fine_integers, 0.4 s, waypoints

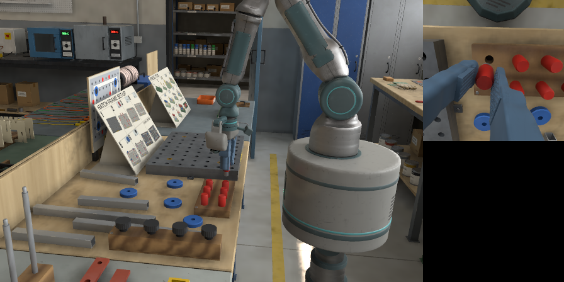R 367 81 96, 0 0 -100, -4 100 0, 22. Base. Camera -126 1266 598, 40 -86 -31, -90 -43 2
36708,8089,9600,-685,31370,-11,2224,0,0,0

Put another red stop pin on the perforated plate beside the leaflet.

44365,2946,13340,-670,31403,-26,1233,1,4,1
